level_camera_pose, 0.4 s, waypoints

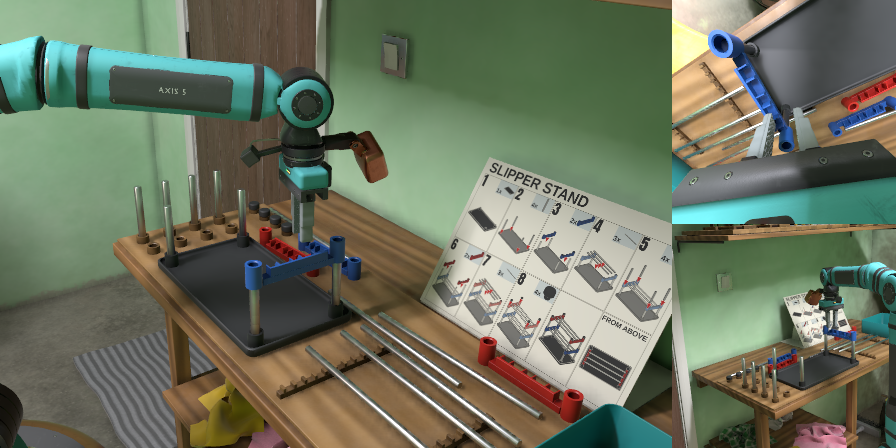R -45 480 1027, 0 100 -1, -38 1 93, 27. Base. Camera 671, 1 41 91, 100 -2 0
R489620507500600499462501593027 B500500500

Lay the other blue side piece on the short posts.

R493625531499600500509500600027
